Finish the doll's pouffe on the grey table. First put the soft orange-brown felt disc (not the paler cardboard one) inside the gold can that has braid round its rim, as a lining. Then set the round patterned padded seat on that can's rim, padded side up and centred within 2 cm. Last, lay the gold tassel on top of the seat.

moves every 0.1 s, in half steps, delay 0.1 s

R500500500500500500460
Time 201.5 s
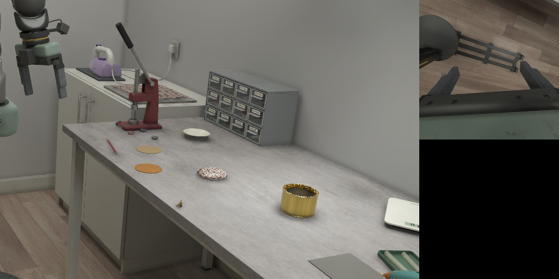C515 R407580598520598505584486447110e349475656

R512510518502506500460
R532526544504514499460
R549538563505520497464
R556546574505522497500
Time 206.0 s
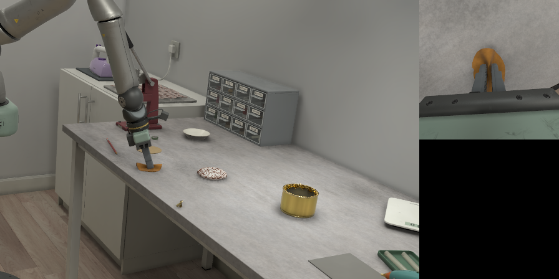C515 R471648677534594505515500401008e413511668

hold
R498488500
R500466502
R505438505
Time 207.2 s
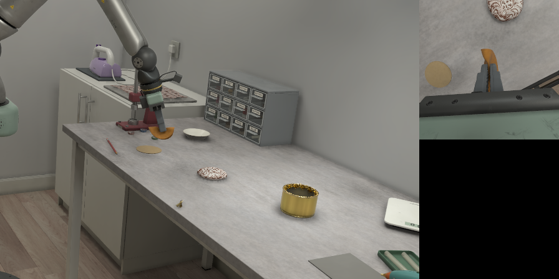C515 R477618684533594506515501401004e398496687

hold
hold
hold
B500498500
B500492500
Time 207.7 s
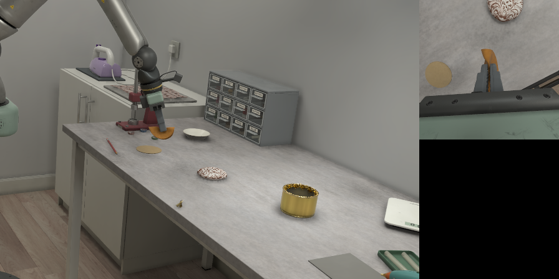C515 R478618684533594506515500401004e398496687

B500483500
B500474500
B500466500
B500459500
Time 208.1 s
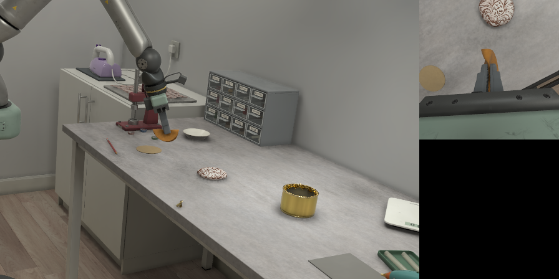C515 R482618677533594505515500401004e402496682

B500452499
B500446499
B500441500
B500437500
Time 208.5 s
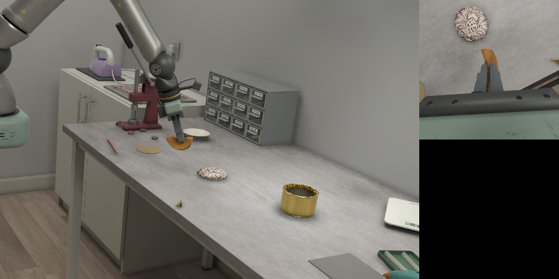C515 R495618658533594505515500401004e413496664

B500434500
B500433500
B500432499
B501432499
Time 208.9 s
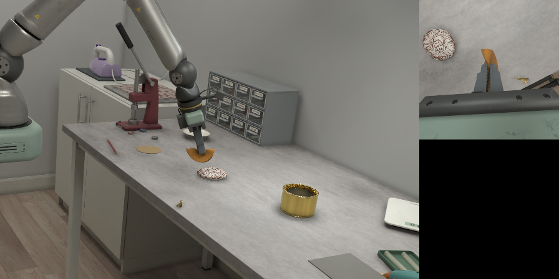C515 R511618634533594506515501401004e430496640

B501433500
B500436500
B500439500
B500444500
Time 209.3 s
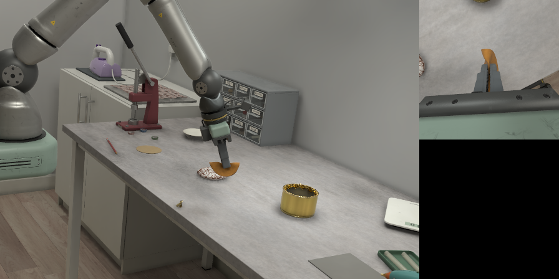C515 R528618609533594506515501401004e446496616

B500450499
B500457499
B500463500
B500471500
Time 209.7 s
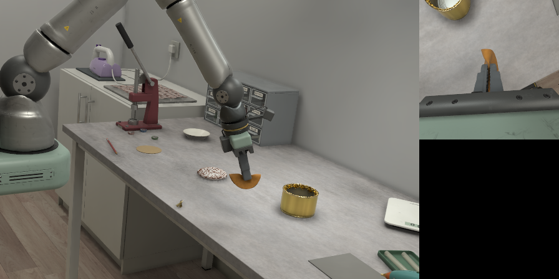C515 R540619591533594506515501401004e459496596

B500480500
B500488500
hold
hold
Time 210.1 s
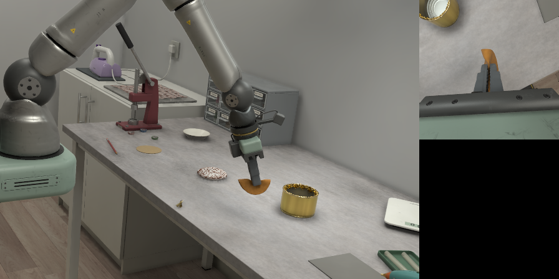C515 R544618585533594506515501401004e465496588

hold
hold
hold
hold
R521502522500496500500
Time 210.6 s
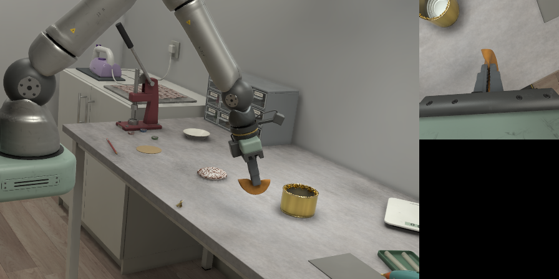C515 R544618585533594505515500401004e465496588

R545504543500492500500
R558504559500490500500
R564502564500490500500
R568502565500490498500
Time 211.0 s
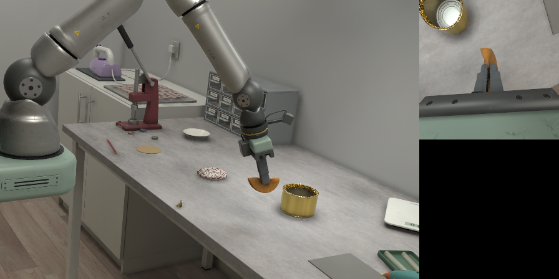C515 R552619593532594507520501402004e469500593

R568504567500490498500
R568504567500488498500
R566504565500488500500
R561504560500490500500
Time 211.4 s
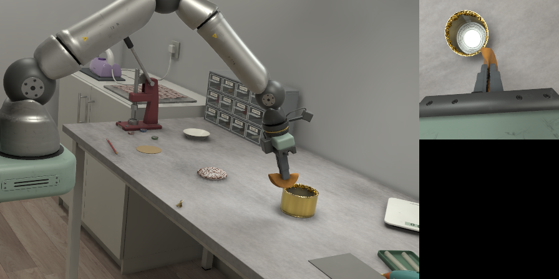C515 R567620608532594509528500404003e475511602

R555506555500490498500
R545508547502490498500
R534508533502490500500
R520504516
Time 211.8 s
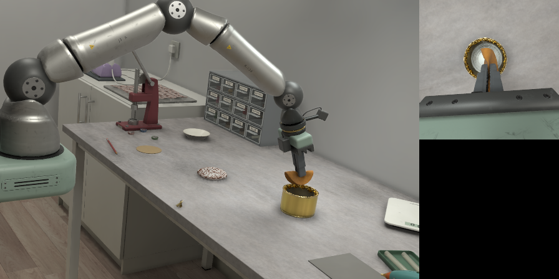C515 R579621620531594512535500406003e481523607

hold
hold
R498500500
hold
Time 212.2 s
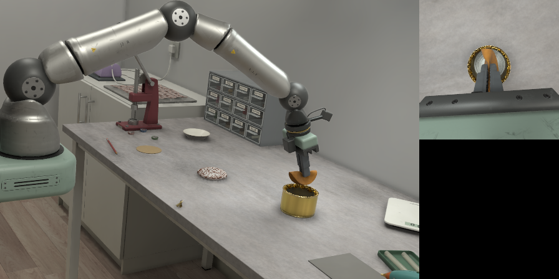C515 R582622622531594513537500407003e483526607

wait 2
R500500502
hold
R500500500
hold
